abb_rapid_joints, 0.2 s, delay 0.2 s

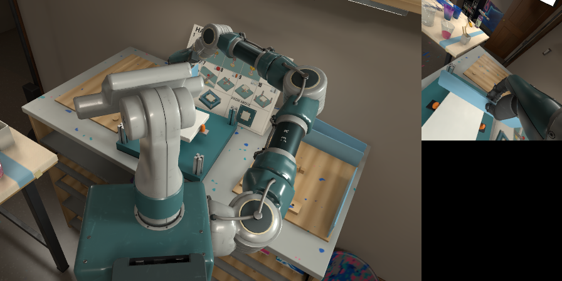R joints 111 33 -110 71 126 -52 -28, 665 -65 1072, 2 5 -100, 56 83 5, 0, tips 15 38 124, 23 52 126, 6 52 125, -10 42 56, -22 42 51. Torso joints 670. Base. Camera -275 -7 1708, 72 -14 -68, -11 -99 9
MoveAbsJ [110.7,33.0,-109.8,71.3,126.4,-51.6,-27.5], vmax, fine, tool0;
g_MoveTo 0.0;
Set_thumb [15.2,37.9,123.9];
Set_index [23.3,52.0,125.6];
Set_middle [6.4,52.3,125.2];
Set_ring [-10.0,42.3,56.1];
Set_little [-21.8,42.1,51.1];
Set_torso [670.3];
Set_base [0.0,0.0,0.0];

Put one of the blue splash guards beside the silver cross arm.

MoveAbsJ [106.5,18.4,-107.3,57.4,127.3,-51.2,-27.8], vmax, fine, tool0;
Set_thumb [16.2,51.4,119.2];
Set_index [21.5,44.2,122.6];
Set_middle [5.7,45.7,122.0];
Set_ring [-10.5,41.7,56.8];
Set_little [-21.0,41.3,51.5];
Set_base [0.1,0.1,0.0];
